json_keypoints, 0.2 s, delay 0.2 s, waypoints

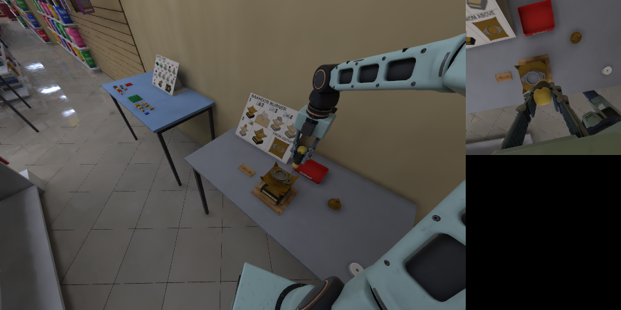R 479 69 309, 0 0 -100, -36 -93 0, 31. Base. Camera -4 162 750, 66 23 -72, 34 -94 0
{"arm": {"points": [479.2, 69.1, 429.5, 488.4, 92.3, 309.4, 470.4, 45.0, 309.6]}, "base": [0.0, 0.0, 0.000]}

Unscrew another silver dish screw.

{"arm": {"points": [481.3, 68.7, 437.2, 497.6, 80.2, 317.1, 464.0, 56.2, 317.3]}}
